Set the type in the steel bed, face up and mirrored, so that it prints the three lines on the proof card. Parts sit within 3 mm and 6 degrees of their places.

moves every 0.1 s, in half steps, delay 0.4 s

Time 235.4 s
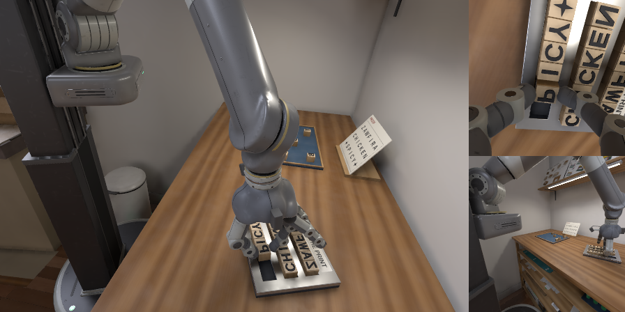C532 R522606339512599502595488527023t500476676i530609668m500521679r470611668e467465385

hold
hold
Rt500502499m500497499
Rt500499500m500499500
Rt500498500m500502500
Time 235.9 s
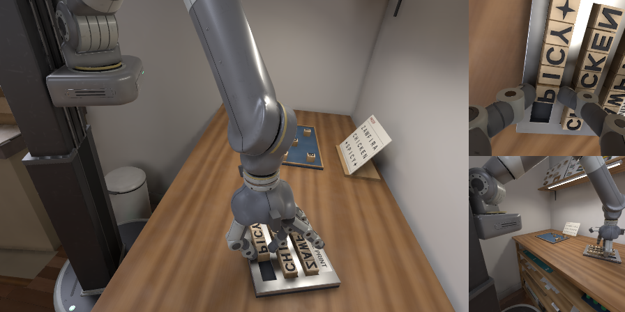C532 R521607339512599502595488527023t500476676i530609668m500521679r470611668e467465385

Rt500497500m500503500
hold
Ri500501499m500503500r500501499
R502500501i500503498r500502498
Ri500505497m500501500r500504497
R500496500r500504497
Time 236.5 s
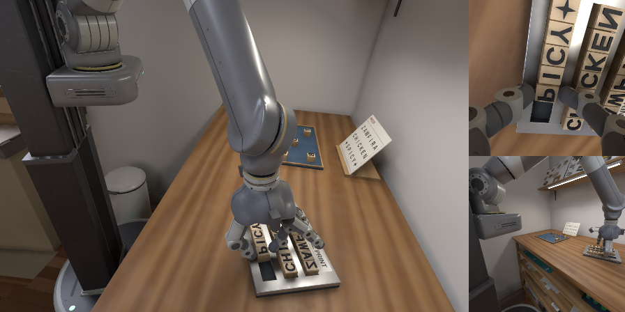C532 R521607339512599502595488527027t500473676i530609668m500524679r470611668e467465385

R500490500t500501500
R500478500i500501499r500502499
R500462500i500505496r500505496
R502458510500506500500t500499500i500508494r500507495
R504464522502514501500t500499500r500507494
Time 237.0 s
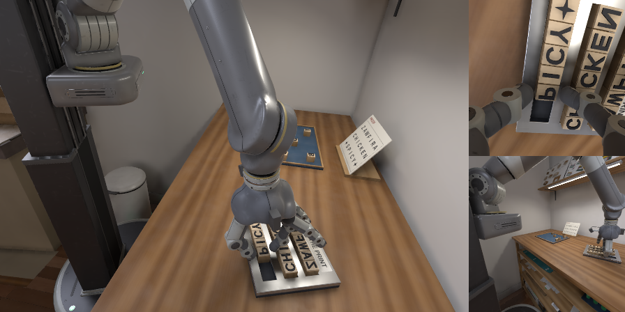C532 R521607339512599502595488527029t500472676i530614665m500525679r470614665e467465385

R513476546500528503500i500506496
R523490578500548503500i500503497r500503497
R530498600500560503500i500502498r500502498
R530500606500564503500
R530500606500566503500
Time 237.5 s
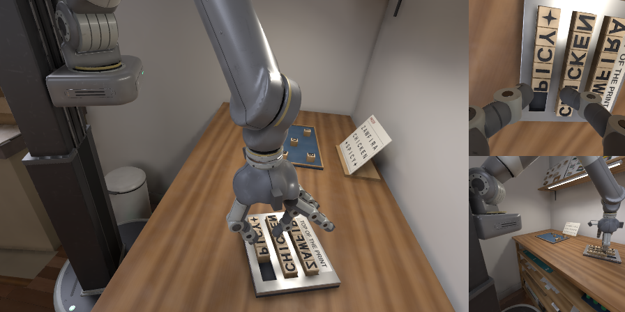C532 R522597343512599502597488519030t500472676i530622659m500525679r470622659e466459390

R530500606500566503500
R532500607500566503500
R530500608502566501500e530510616
R532500610502568501500e524514619
R534500614502570501500
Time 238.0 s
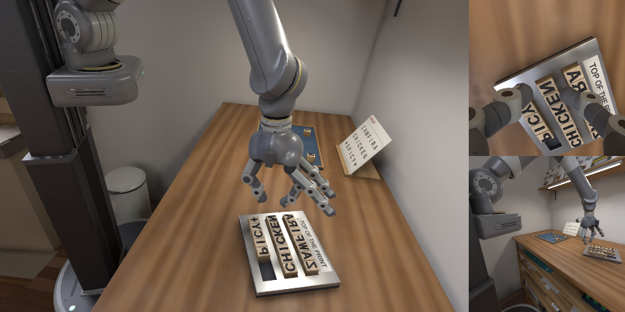C532 R530597370509599496592490461030t500472676i530624657m500525679r470624657e475454414

R536500621502574501500
R537500622502576501500
R537502622503574500500
R535502618503574500500
R534502614503572500500
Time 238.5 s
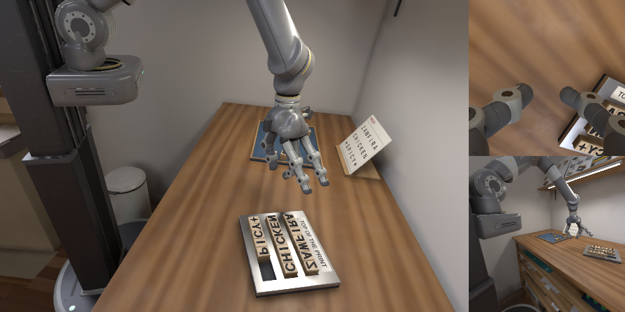C532 R539597401504600493547492412030t500472676i530624657m500525679r470624657e482456446

R528508599503562500500
R520516575503546500500
R513522543501528498500
R507524517501512498500
R502518504
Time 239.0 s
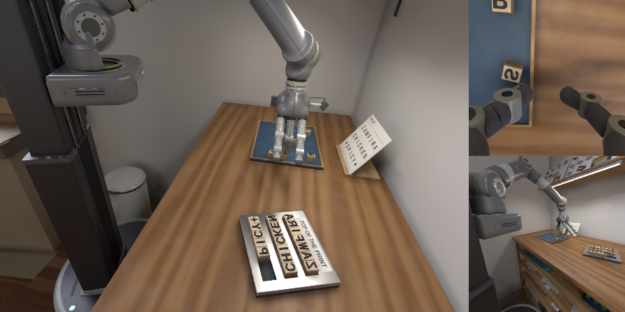C532 R549597434499600494478494403030t500472676i530624657m500525679r470624657e482467475

R500510500500500500500
R498504499
hold
R500500500
hold
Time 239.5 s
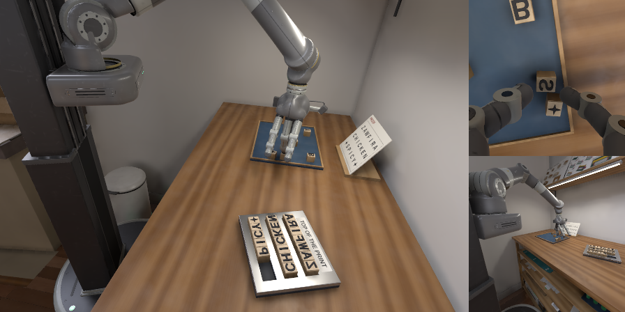C532 R551602442498600495460495408030t500472676i530624657m500525679r470624657e482474483

hold
R500508500
R500518500
R500524500
R500524500
R500518500
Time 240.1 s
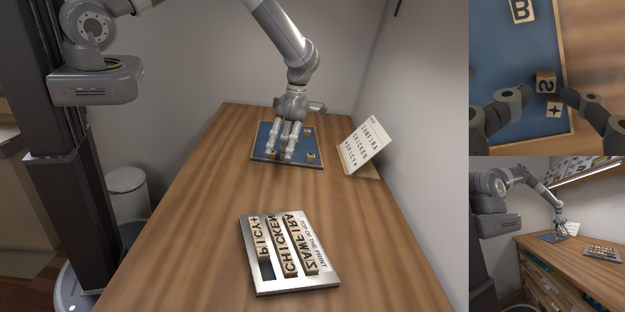C532 R551603443498600495460495408030t500472676i530624657m500525679r470624657e482474483

R500510500t500502500m500497500
Rt500506500m500494500
hold
Rt500506500m500495500
Rt500502499i500499501m500495498r500499501
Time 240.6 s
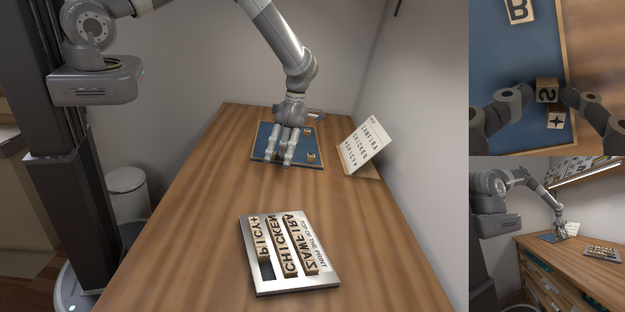C532 R551609443498600495460494408030t500472676i530624657m500525679r470624657e484478483

Rt500502498i500495504m500494497r500495505
Ri500494505r500493506
R500494500i500493506m500495498r500493506
R500486500t500503499i500494505
R498468499i500494505m500496499r500495503
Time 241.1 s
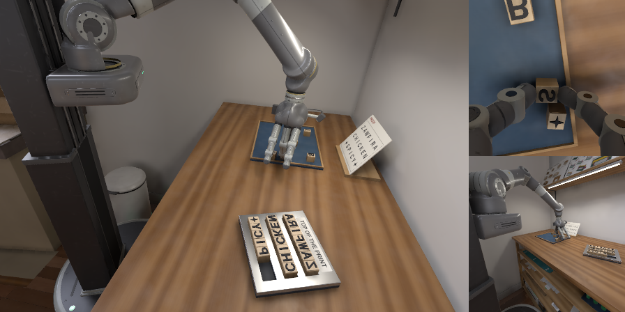C532 R551609443498600495460495408023t500476677i530624657m500522679r470624657e485478483

R498450499i500494504
R498448490500494500500r500496502
R494458476500488500500i500497502r500497502
R488474450499474502500
R480490422499456502500
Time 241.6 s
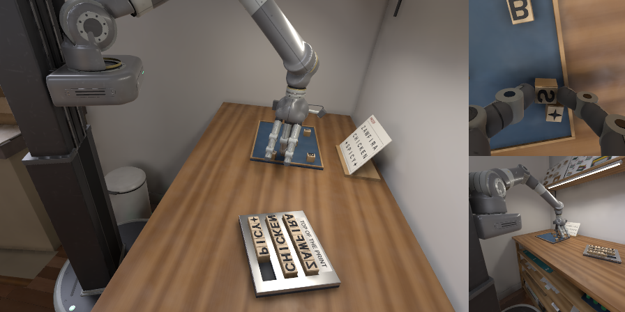C532 R551603442498600495460495408023t500475676i530615665m500521678r470615665e483475483

R475500401499446502500
R472500391499440502500
R469500389499438502500
R468500387498438499500
R469498386498436499500
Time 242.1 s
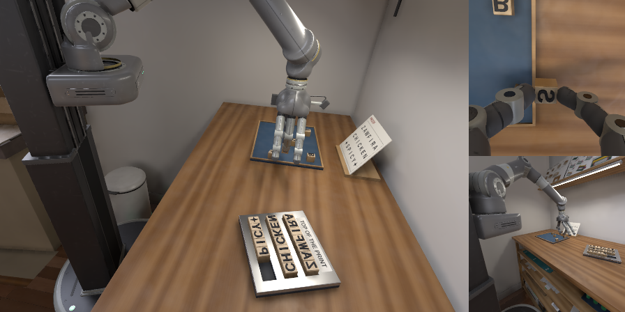C532 R548596429499600494486494401023t500475676i530611668m500521678r470611667e481466475

R469498386498436499500e495480405
R471500387498438499500e492484403
R469500389498438499500
R469498386497436497500
R468498385497436497500
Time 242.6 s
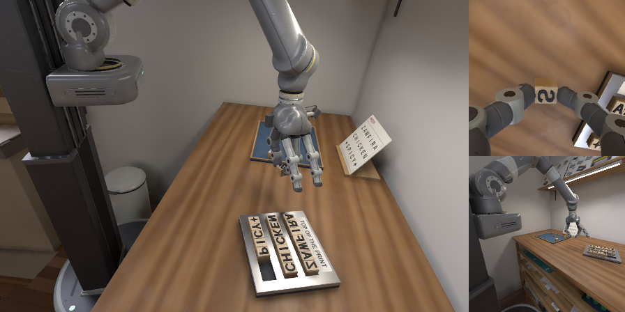C532 R539596397504600493545492411023t500475676i530611668m500521678r470611667e483458449

R469500386498438499500
R471500387500438497500
R471500387500438497500
R471500390500440497500
R476506408500448497500
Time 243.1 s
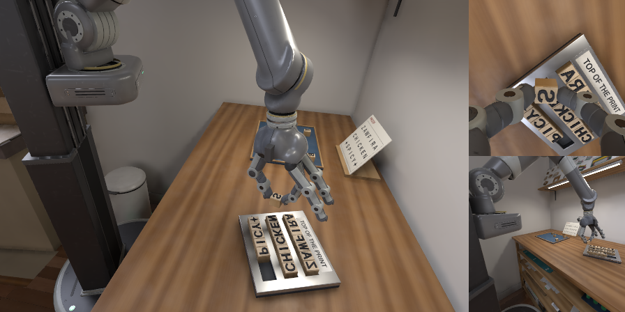C532 R531596366509599495588490454023t500475676i530611668m500521678r470611667e478455420

R481512430498460499500
R489516458498476499500
R494520482
R498516496500498500500
R500510500
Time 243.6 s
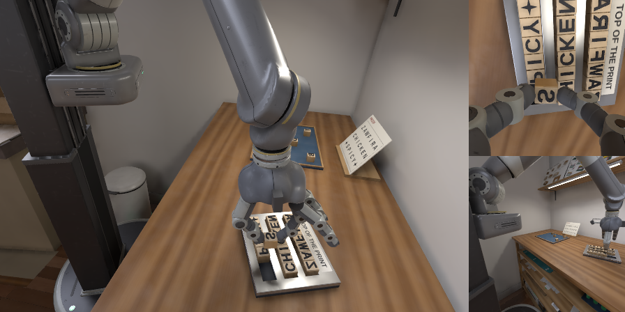C532 R524597337512599501599488507023t500475676i530611668m500521678r470611667e468459392

hold
hold
hold
hold
R502510501
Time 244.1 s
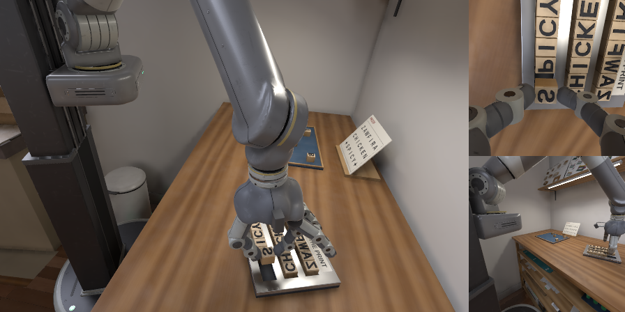C532 R522601333512599502598488515023t500475676i530611668m500521678r470611667e467464386

R502518501
R502520501
R500518500
R499514502
R499508502
R497506503
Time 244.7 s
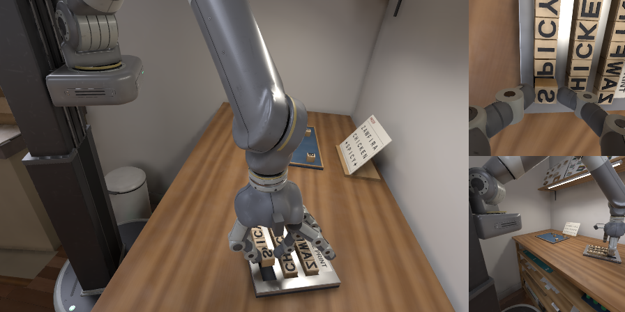C532 R523603333512599502598488515023t500475676i530611668m500521678r470611667e468465386

R497506503
R499506502
R499504502
hold
hold
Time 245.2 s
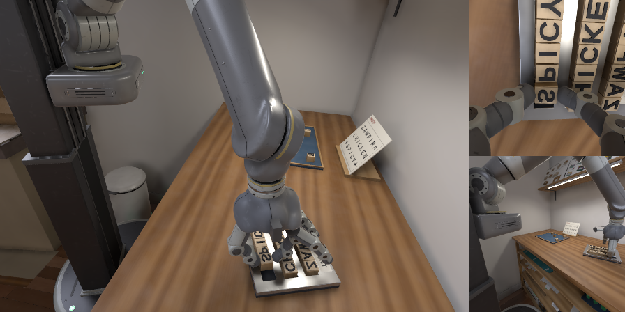C532 R522606334512599502598488515023t500475676i530611668m500521678r470611667e469467385

Rm500497499
Rt500501500m500499500
Rt500499500m500501500
Rt500498500m500502500
Rt500498500
